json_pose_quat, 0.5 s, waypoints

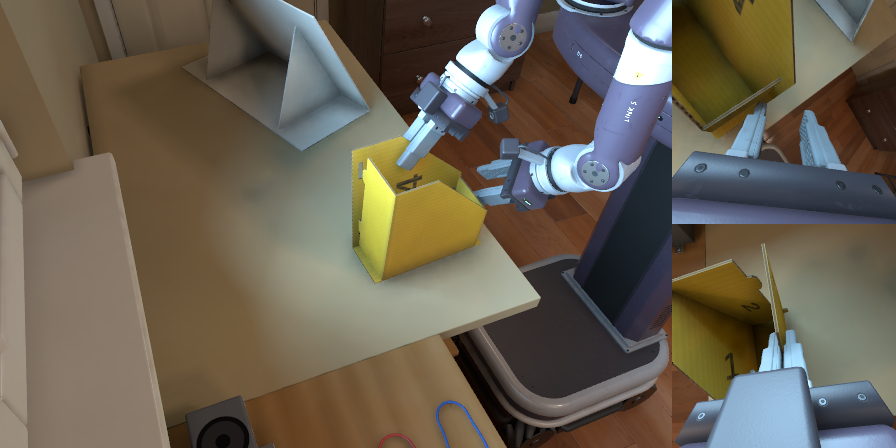R 496 -28 158, 63 5 -78, 5 -100 -3, 7. L 357 -4 77, 30 -67 -67, -67 -65 35, 40. Base. Camera 836 564 729, -25 -64 -73, -93 36 0
{"right": {"position": [0.496, -0.028, 0.158], "rotation": [0.022, -0.942, -0.020, -0.334], "gripper": 0.007}, "left": {"position": [0.357, -0.004, 0.077], "rotation": [0.295, 0.867, -0.293, 0.275], "gripper": 0.040}, "base": [0.000, 0.000, 0.000]}

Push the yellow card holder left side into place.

{"right": {"position": [0.496, -0.027, 0.156], "rotation": [0.012, -0.942, -0.023, -0.335], "gripper": 0.000}, "left": {"position": [0.359, 0.084, 0.119], "rotation": [0.295, 0.796, -0.439, 0.294]}}
